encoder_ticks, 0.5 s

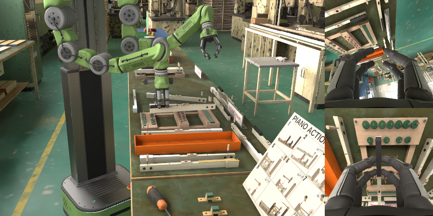R joints -36 16 45 49 130 136 15, 498 117 109, 2 4 -100, -87 50 0, 4, tips 18 -10 146, 18 10 146, -18 10 146, -18 -11 146. L joints 52 -2 78 58 144 165 -63, 467 463 310, 52 -24 -82, 70 67 24, 21, tips 18 19 147, 18 -18 147, -18 -18 147, -18 18 147. Torso joints 720. Base. Camera 1706 -781 634, -76 56 -34, 59 80 0
1635,2225,2563,2601,3530,3597,2222,4,18,-10,146,18,10,146,-18,10,146,-18,-11,146,2639,2030,2933,2704,3685,3927,1326,21,18,19,147,18,-18,147,-18,-18,147,-18,18,147,720,0,0,2048

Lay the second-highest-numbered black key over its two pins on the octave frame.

1636,2226,2544,2608,3546,3575,2236,0,18,17,130,18,-28,121,-18,-28,120,-18,26,120,2639,2030,2933,2704,3685,3927,1326,21,18,18,146,18,-18,146,-18,-18,146,-18,19,146,720,0,0,2048
